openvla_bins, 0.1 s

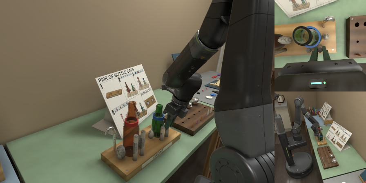R 137 147 746, -25 83 51, 68 -22 70, 16. Base. Camera 483, 5 -94 -35

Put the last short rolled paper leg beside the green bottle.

128 130 129 128 128 128 23 128 128 128
